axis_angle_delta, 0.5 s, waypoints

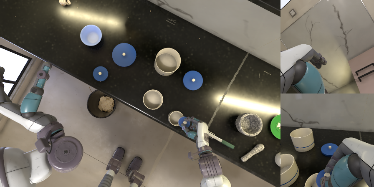R 620 -111 133, 1 54 -84, 100 -2 0, 2, tips 24 43 153, 24 75 155, 9 56 79. L 516 463 662, 85 52 -6, 52 -85 10, 119, tips 21 13 152, 30 -130 154, 6 -130 154. Camera 589 143 1158, 5 3 -100, 48 -87 0

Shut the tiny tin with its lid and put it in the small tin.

right position: -0.1 1.9 -0.5; rotation: -0.28 0.24 -0.93 1.4; gripper: 0.0; thumb: 0.1 0.9 -0.3; index: 0.1 -0.9 -0.3; middle: 0.0 0.0 0.0
left position: 0.0 0.0 0.0; rotation: -0.21 0.93 -0.31 0.2
